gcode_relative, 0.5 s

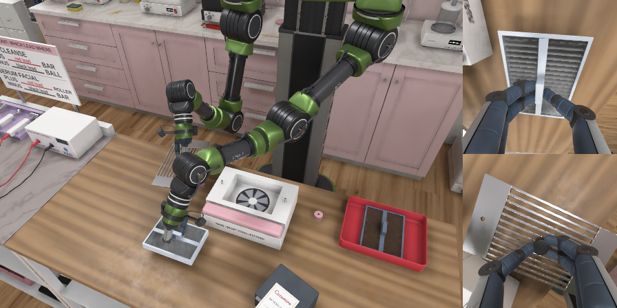R 496 -284 100, 12 -15 -98, -75 -66 0, 15, tips 0 -17 144, 12 16 146, -12 15 145. L 756 -163 71, 1 -21 -98, 100 1 0, 7, tips 0 11 145, 12 -13 147, -12 -12 147. Base. Camera 1162 241 887, -65 -32 -69, -40 91 -5

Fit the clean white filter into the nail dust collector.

T1 G91 G1 X0.0 Y0.0 Z0.0 A0.0 B0.0 C0.0 S0.0
T2 G91 G1 X0.3 Y0.0 Z0.2 A0.0 B0.0 C0.0 S0.0
T2 M100 (thumb) 0.0 -4.5 -3.1
T2 M100 (index) 0.0 4.1 -1.8
T2 M100 (middle) 0.0 3.6 -1.5
